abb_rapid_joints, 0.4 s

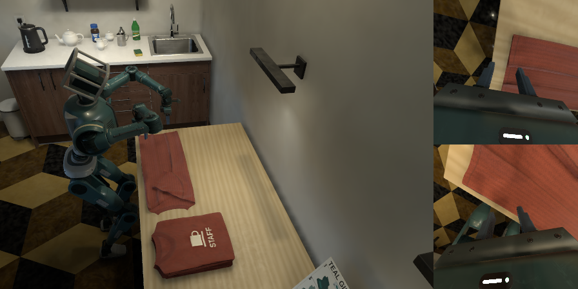R joints 101 1 -102 109 -83 73 59, 292 79 104, -2 4 -100, 73 -69 -4, 47. L joints 98 48 -103 101 -86 81 51, 470 222 104, 0 0 -100, -1 -100 0, 47. Torso joints 357. Base. Camera 304 -1548 1318, 22 75 -62, 97 -24 5
T_ROB_R: MoveAbsJ [101.3,0.7,-102.5,108.7,-82.7,72.6,59.2], vmax, fine, tool0;
T_ROB_R: g_MoveTo 46.9;
T_ROB_L: MoveAbsJ [97.5,47.7,-103.5,100.6,-86.3,81.1,51.3], vmax, fine, tool0;
T_ROB_L: g_MoveTo 46.6;
Set_torso [356.5];
Set_base [0.0,0.0,0.0];

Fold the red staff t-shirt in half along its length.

T_ROB_R: MoveAbsJ [101.0,-7.3,-102.9,99.6,-81.4,73.4,74.7], vmax, fine, tool0;
T_ROB_L: MoveAbsJ [96.6,45.3,-103.3,98.6,-86.5,80.5,51.8], vmax, fine, tool0;
